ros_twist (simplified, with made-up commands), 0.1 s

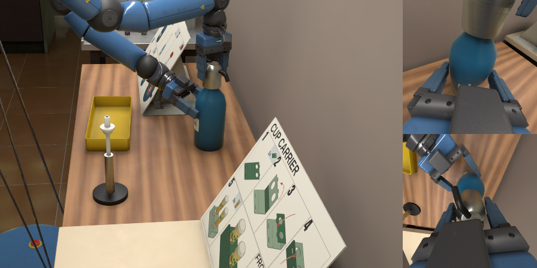R 649 -122 245, 0 0 -100, 97 26 0, 64. L 631 -101 124, 63 -69 -37, -74 -68 0, 89. Base. Camera 154 -1592 894, 27 83 -48, 96 -28 4

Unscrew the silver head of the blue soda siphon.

right_twist: {linear: {x: 0.007, y: -0.020, z: 0.198}, angular: {x: 0.00, y: -0.01, z: -0.08}}
right_gripper: {position: 0.024}
left_twist: {linear: {x: 0.000, y: 0.000, z: 0.000}, angular: {x: 0.00, y: 0.00, z: 0.00}}
left_gripper: {position: 0.084}
cmd_vel: {linear: {x: 0.000, y: 0.000}, angular: {z: 0.00}}
